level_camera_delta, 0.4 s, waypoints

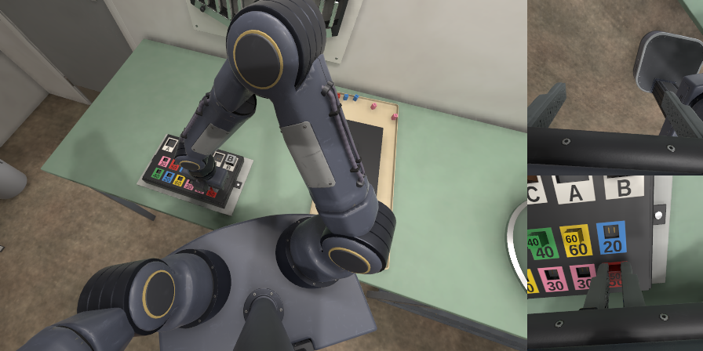R -153 677 261, 0 100 0, 95 0 -32, 13. L -495 387 16, 0 100 0, 94 0 35, 110. Base. Head -15 66. Camera 743, 0 91 40, 100 0 0

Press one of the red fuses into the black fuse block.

R500497500500500500514 L501499500500500500500 B500500500
